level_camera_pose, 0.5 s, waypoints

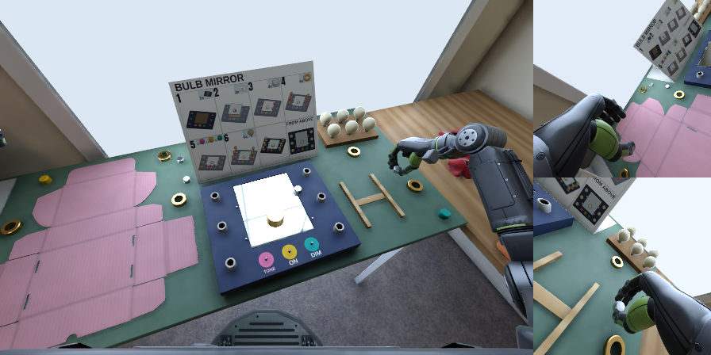R 406 528 454, 0 100 0, -41 1 91, 15, tips 14 30 124, 23 61 125, 6 60 125, -10 41 57, -22 41 52. L -481 268 265, 1 100 1, -19 1 -98, 45, tips 15 -17 124, 21 -77 125, 4 -77 125, -12 -78 122, -27 -80 109. Base. Head 0 52. Camera 578, 0 78 62, 100 0 0
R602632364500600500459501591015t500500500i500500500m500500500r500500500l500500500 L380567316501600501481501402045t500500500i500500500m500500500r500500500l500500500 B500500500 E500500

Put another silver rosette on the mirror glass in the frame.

R572627346500600499434500575000t501512497i500494498m500495498r499501499
